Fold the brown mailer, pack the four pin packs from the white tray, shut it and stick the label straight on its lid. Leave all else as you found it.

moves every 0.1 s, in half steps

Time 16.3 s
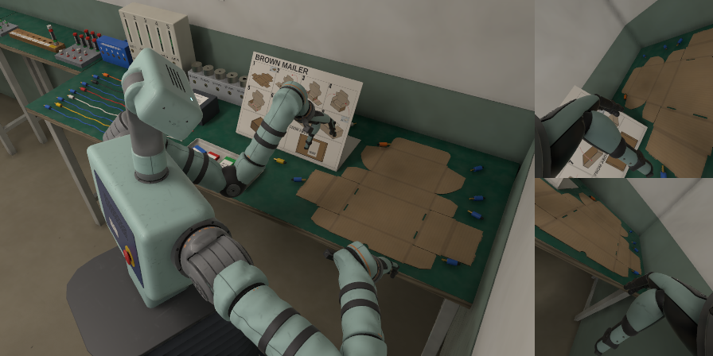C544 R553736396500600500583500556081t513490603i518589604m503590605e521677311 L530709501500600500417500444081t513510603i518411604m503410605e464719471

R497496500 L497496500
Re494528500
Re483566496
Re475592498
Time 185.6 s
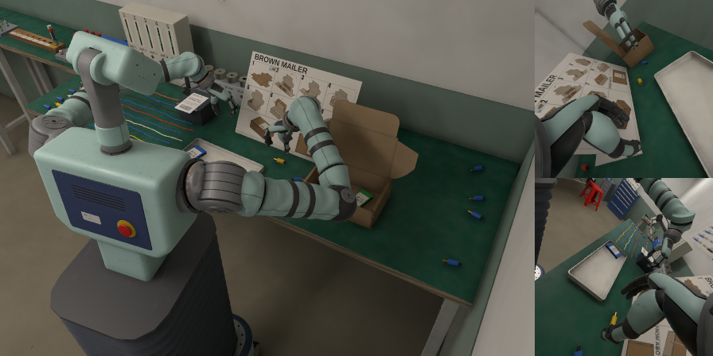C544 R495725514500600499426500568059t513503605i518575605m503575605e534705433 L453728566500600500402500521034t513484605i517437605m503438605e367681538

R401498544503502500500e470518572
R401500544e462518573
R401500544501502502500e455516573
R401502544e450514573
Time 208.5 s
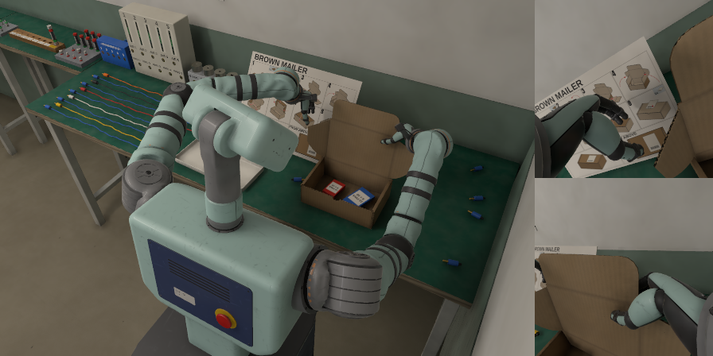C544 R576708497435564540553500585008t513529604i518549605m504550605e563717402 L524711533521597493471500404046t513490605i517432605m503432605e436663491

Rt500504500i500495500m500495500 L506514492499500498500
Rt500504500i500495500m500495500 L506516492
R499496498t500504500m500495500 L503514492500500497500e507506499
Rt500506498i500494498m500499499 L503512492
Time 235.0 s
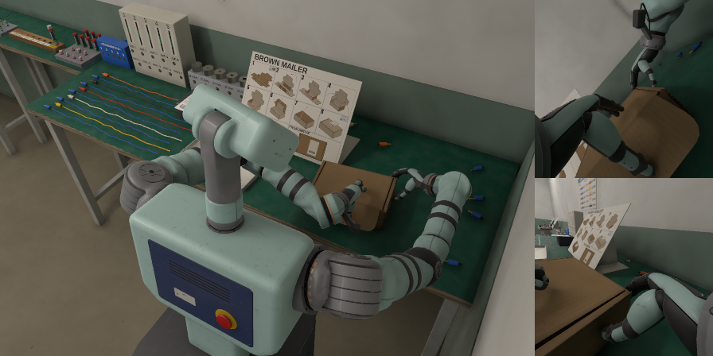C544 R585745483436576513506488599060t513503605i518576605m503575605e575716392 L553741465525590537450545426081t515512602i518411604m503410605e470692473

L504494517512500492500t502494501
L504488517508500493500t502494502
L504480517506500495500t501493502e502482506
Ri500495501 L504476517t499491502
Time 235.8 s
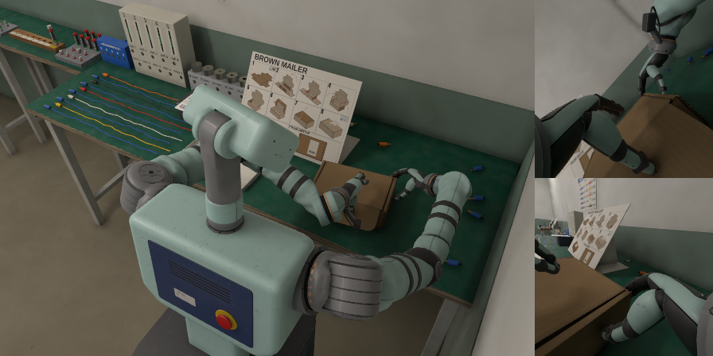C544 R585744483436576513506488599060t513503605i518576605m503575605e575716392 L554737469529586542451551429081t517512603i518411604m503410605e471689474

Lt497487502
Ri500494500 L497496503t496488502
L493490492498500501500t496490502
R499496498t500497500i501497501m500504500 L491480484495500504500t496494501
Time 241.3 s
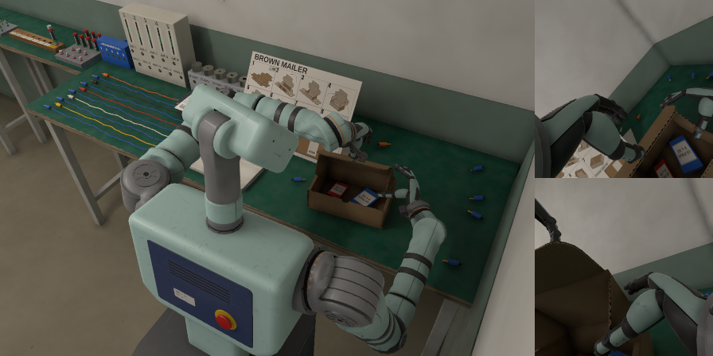C544 R576727473433526570560462571081t513489603i517588604m503589605e554741366 L553695473515597521442526423052t513493605i518429605m503429605e466662480

L514512538491500505500
R497496500t500501501 L512518532494500505500
L506510519497500503500
hold
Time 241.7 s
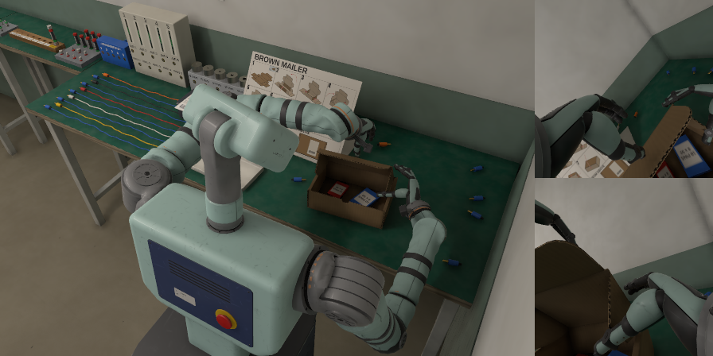C544 R576727474433526570560462571081t513488603i517588604m503589605e554741366 L556698479511598515441519422052t513493605i518429605m503429605e467664480

Rt500502501
R497496500t500502501
R498498501500502500500 Lt500503500i500496500m500497500
R503502500499510508500 Lt500504500m500496500
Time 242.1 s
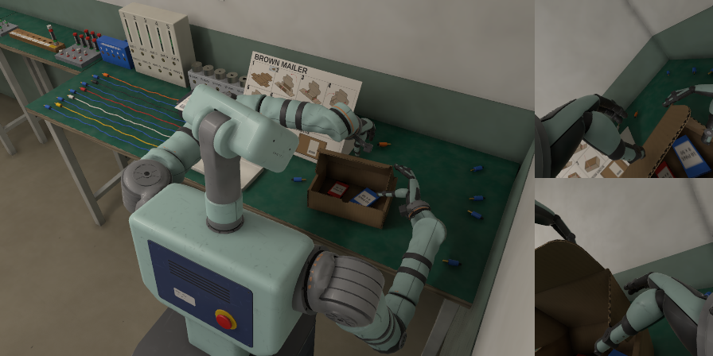C544 R576727474434526570560462570081t513490603i517588604m503589605e554741366 L556698479511598516441519422053t513493605i518428605m503428605e467665480

R506504498502520517500e481510490 L499496498
R506506498503524521500e484510482 L500500500497500500500
R504508499500524521500e489508481 L499504498496500501500
R504510499500524521500e488506484 L496510495495500504500
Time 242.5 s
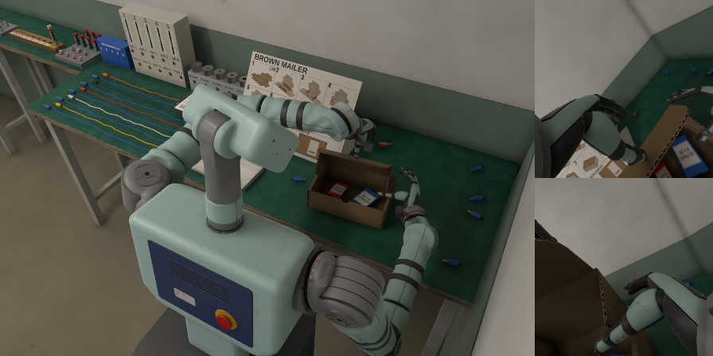C544 R579729474443516581576472559081t513490603i517588604m503589605e550743363 L557699479511598514441518421059t513497605i518425605m503425605e467665480

R504508499503522519500e487506488 L495516491494500505500
R502502499502514511500e490504495 L492520488491500505500
L492524488490500506500
L495526491492500507500
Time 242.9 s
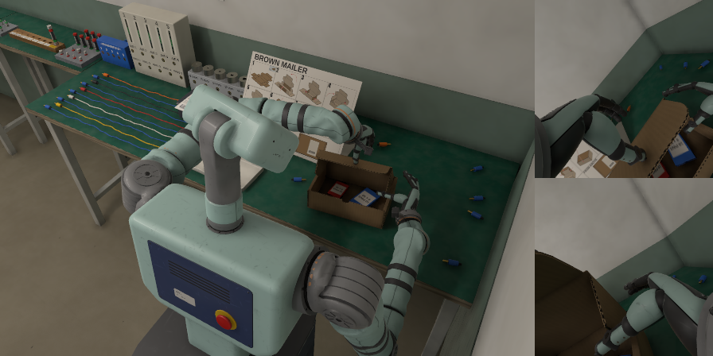C544 R580731474451510587584479550081t511488603i517588604m503589605e548744360 L556704477506600507440510421058t513496605i518425605m503425605e468667479

L495526494495500504500t500501499
Rt503503501 L496526495500500500500
R497496500t504503501 L496526498503500497500
L496524501508500493500
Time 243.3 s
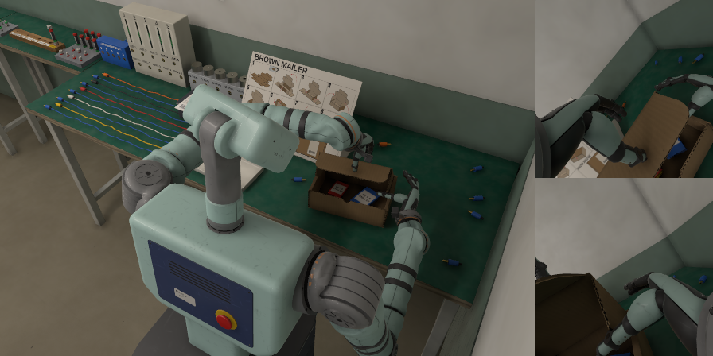C544 R580731474451510587584479550081t510488602i517588604m503589605e548744360 L556710476505600506440508420059t513497604i518425605m503425605e468670479

Rt506503502 L497522503511500491500
Rt506503502 L498520504513500491500
L498518507515500490500t498499500
Rt505502501 L499516508514500488500
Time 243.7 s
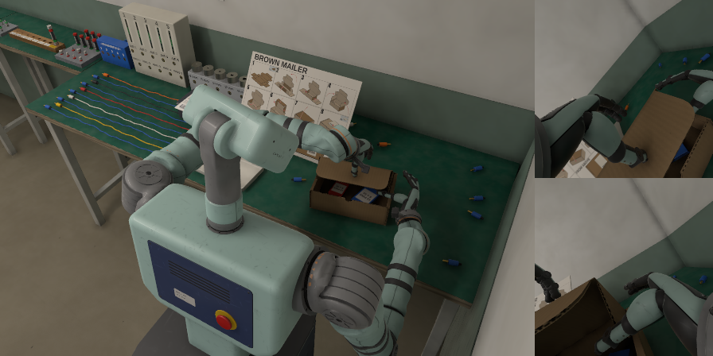C544 R580730474451510587584479550081t514491604i517588604m503589605e548744361 L556714477511598515441519422060t513497604i518425605m503425605e467674480

Rt501500500 L501510510512502489500t498499501
Rt499500500 L499506508515500490500
Rt498499500 L500506506515500490500
Lt500499500
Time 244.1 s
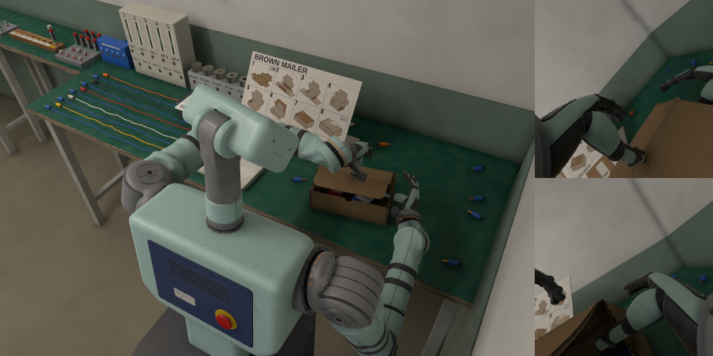C544 R580731474451510587584479550081t515490604i517588604m503589605e548744361 L557716479518595524442530424060t512497605i518425605m503425605e466677480

Rt498500500 L498498501503500497500
Le500494500
L497498500t501499500
hold
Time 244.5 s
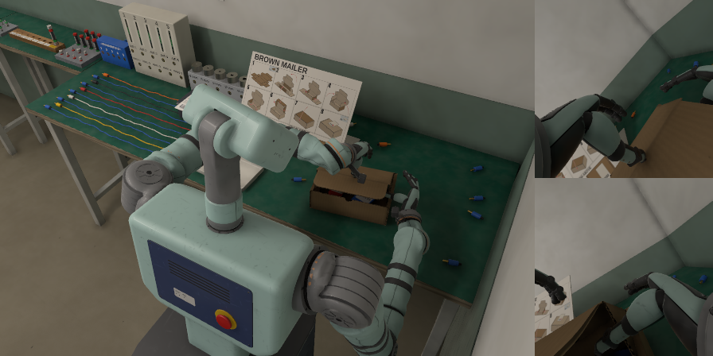C544 R580731474451510587584479550081t513489603i517588604m503589605e548744361 L557717480520595526443533425059t512496605i518425605m503425605e466677480

hold
hold
Lt501500500e499522498
L499496498e495562491
Le497588481
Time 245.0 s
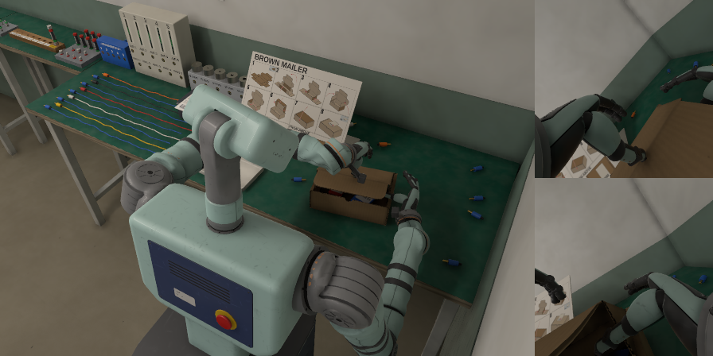C544 R580731474451510587584479550081t513489603i517588604m503589605e548744361 L557717480520595526443533425059t513496605i518425605m503425605e465683479

Le499592472
Le501588462
Rt499500500 Le504582456
Le504558465
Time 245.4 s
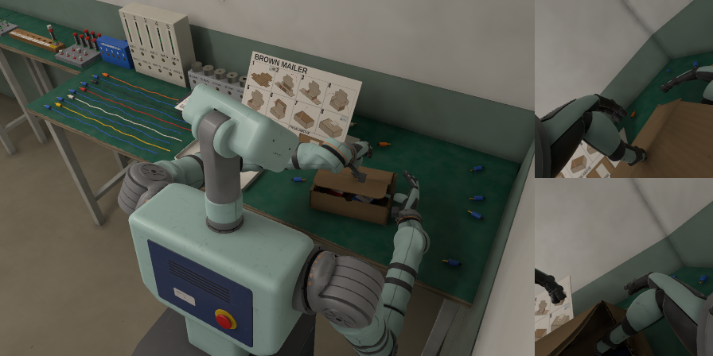C544 R580731474451510587584479550081t513489603i517588604m503589605e548744361 L557716480520595525443532425059t513496605i518425605m503425605e465702472

hold
L497498500
hold
Lt500501500
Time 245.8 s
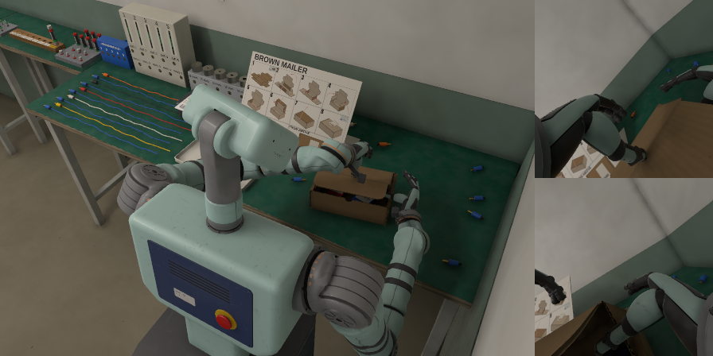C544 R580731474451510587584479550081t513489603i517588604m503589605e548744361 L557717480520595526443533425059t513496605i518425605m503425605e465705470

R500496497t500501500 L497492497502498499500
R515494484 L490470495508490491500t499501500
R532492470 L482448489514482483500t500498500i500503500m500503500
R541494467 L479456479518486481500t500492500i500508500m500508500
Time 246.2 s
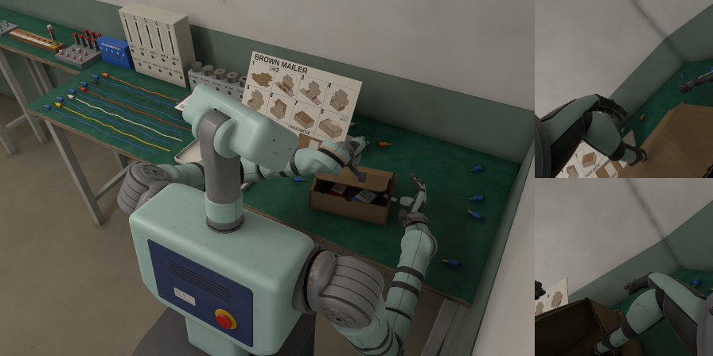C544 R585730470451510587584479550081t513490603i517588604m503589605e551744358 L555710479526590534453543423057t513496605i518427605m503426605e466706468

R546496473 L479474470518496484500t500489500i500512500m500512500
R549500484 L478484469517502486500t500489500i500511500m500511500
R546502492499500498500t500508502i500497501m500497500 L478486469517502486500t500495500i500505500m500505500
R527506506494492490500t500509501i500495501m500495500 L477488470517500486500t500497500i500503500m500503500e487512501
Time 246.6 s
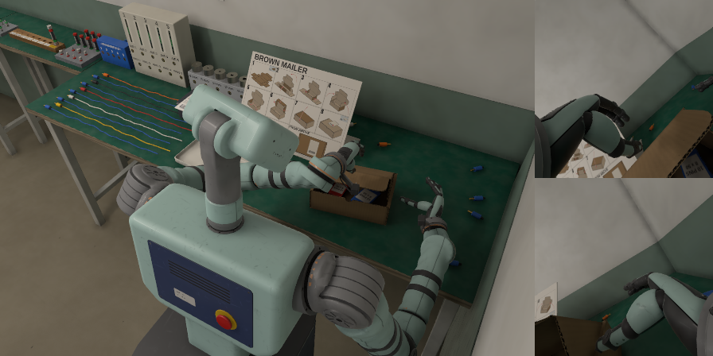C544 R595731467450512586583478551081t513494604i517586605m503588605e557741356 L551706472536582545458557430035t513485605i518438605m503437605e463711467

R508508522489484481500i500495501m500495500 L477488467517500486500t500497500m500502500
R499510530486480478500i500498500m500495500 L477490467515502487500t500493499i500506499m500503499
R497510530486478475500t500501500m500495500 L477490467516502488500t500498500i500501500m500501500
R497508530486478475500 L477494467518502487500
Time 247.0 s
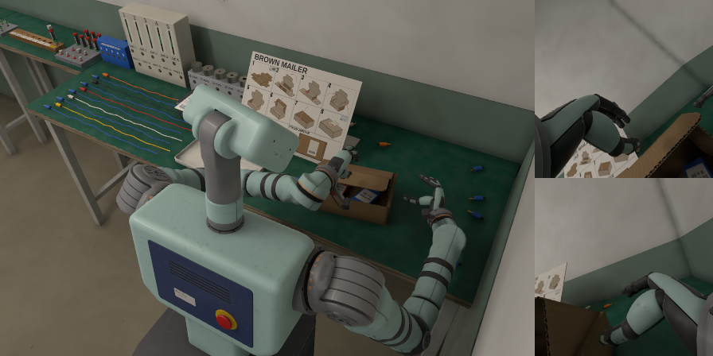C544 R596734472442527577571472564069t513499604i517579607m503582605e565737363 L547704466543573553463568437027t513481604i518441605m503440605e460714467

R496508532485480476500 L474498467517500486500e486510499
R496508532485480476500 L472502468517500486500
R495506531486478475500t500502500i501507498 L475504469517502486500
R494508529486480475500t500509501i500503499m500497500 L477508470515502487500
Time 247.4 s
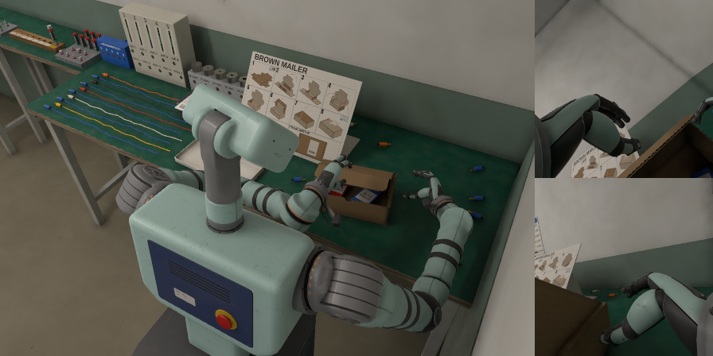C544 R595738480436548561551467579068t513500604i518581607m503580605e572729372 L541705458553558562472581448030t513482605i518440605m503439605e457717466

R491508529486480475500t500499500i500502498m500499500 L476512473515502487500
R490508528485480476500t500497500i500502499 L479520479518502487500
R490510528485480476500m500501500 L483528486518500487500e484504506
R487512525486478475500 L489534496517500486500e487500509
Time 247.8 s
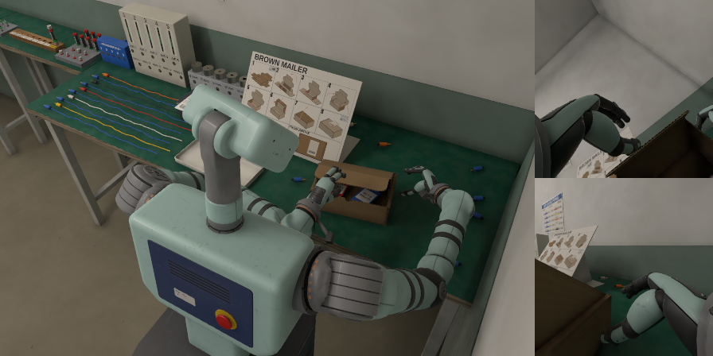C544 R593742486438565544532469590067t513499605i517579607m503579605e576722382 L538710455558544569480589460030t513482605i518440605m503439605e453719466

R484512522487478476500 L494534505517502486500
R480510517487480476500 L498526507515502487500
R475506511486480475500t500508501i500503499m500498500 L498518504514502488500
R474502504486478475500t501517501i500497501m500494500 L498508501509502492500
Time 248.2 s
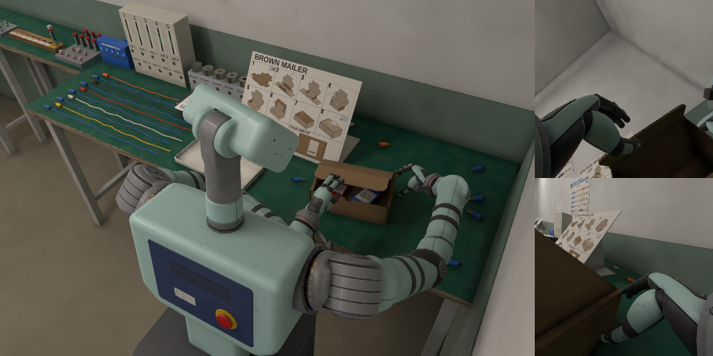C544 R589745489445579527511475596063t513503605i517579607m503578605e577715390 L538715456563530572489595470030t513482605i518440605m503439605e451720467

R479498500486480478500t501526498i500490501m500491499
R485496498491488487500t501519498m500494500
R487496498t499485499i501507497m500506500
Rt500476500i501509497
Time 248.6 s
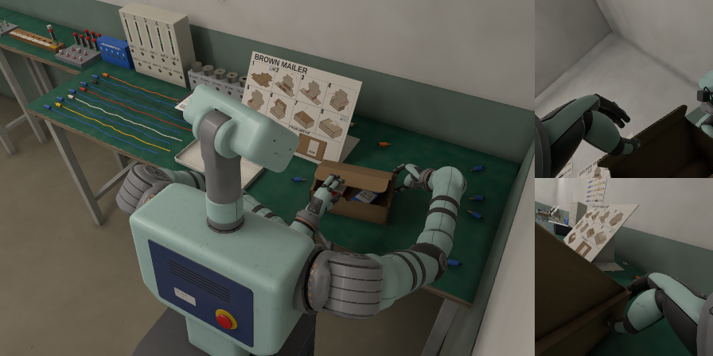C544 R587746488450585519502479598051t512512605i518576607m503576605e577712392 L538715456563529572489595471030t513482605i518440605m503439605e451720467

Rt501474498i501508497
R496496498t500489499i500502499
Rt500499500
Rt500503500
Rt500503500
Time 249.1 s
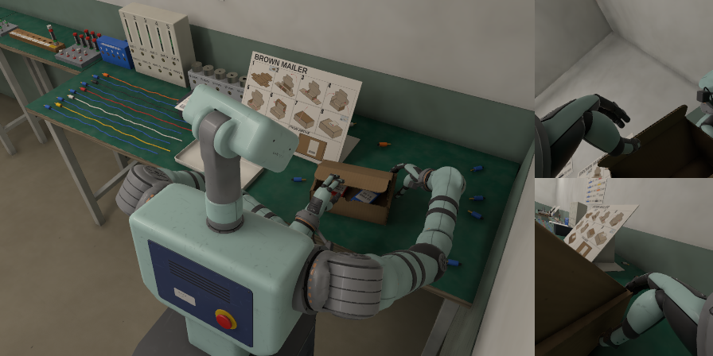C544 R587746488450585519502479598069t513498604i518580605m503580605e577713392 L538715456563529572489595471030t513482605i518440605m503439605e451720467

Rt500502500
R497496497
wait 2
R499496496 L509506516504500499500t500497500i500503500m500503500
R499496493 L522512531507500496500t500495500i500505500m500505500
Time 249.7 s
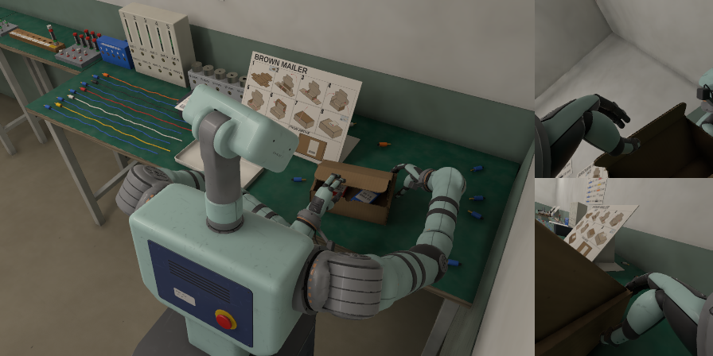C544 R587746488450585519502479598068t513499604i518580605m503580605e577713392 L540716459564527572490596473027t513481605i518441605m503441605e452719467

R499498493 L519510528507500496500t500494500i500505500m500505500
L510506518509502498500t500498500i500501500m500501500
R497496497 L504502507t500494498i500504499m500502499
Lt500498500i500502500m500502500
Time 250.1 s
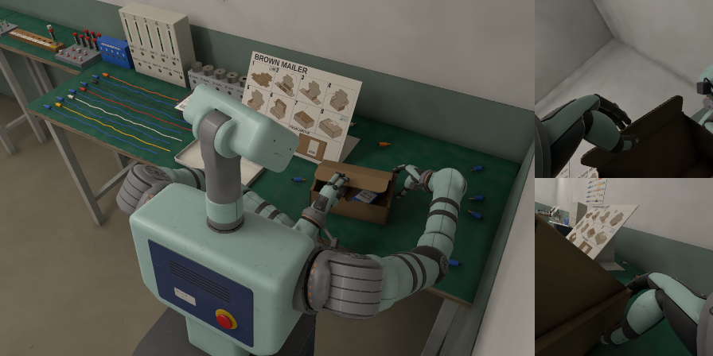C544 R587746487450585519502479598068t513499604i518580605m503580605e578713391 L543718462565523573491597477019t513476604i518445605m503444605e453717468

R497496497 Lt500494499i500504499m500502500
L497496500t500501500i500501500
Lt500497500i500504500m500505500
hold
